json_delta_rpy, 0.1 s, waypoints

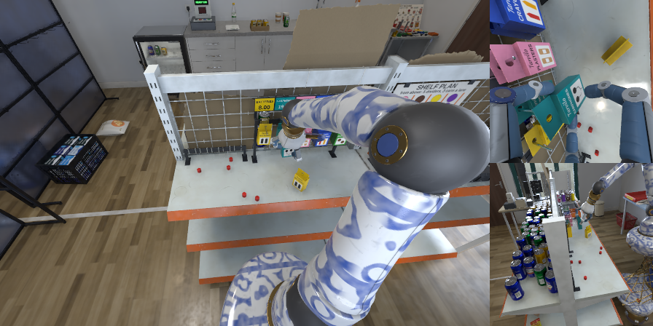R 550 -92 172, 42 -21 -88, -57 70 -43, 54, tips 0 -37 139, 26 15 135, -32 20 139. Base. Camera 19 142 682, 68 -8 -73, -11 -99 0

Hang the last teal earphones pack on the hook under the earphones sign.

{"arm": {"position": {"x": 6.7, "y": -0.7, "z": -1.3}, "rotation": {"roll": -1.1, "pitch": 0.4, "yaw": 0.0}, "grip": 0.28, "thumb": {"thumb_x": 0.0, "thumb_y": 3.8, "thumb_z": -1.1}, "index": {"index_x": -0.3, "index_y": -0.3, "index_z": -0.1}, "middle": {"middle_x": 3.6, "middle_y": -4.5, "middle_z": -1.5}}, "base": {"forward": 0.5, "left": -0.3, "turn_left": 0.0}}
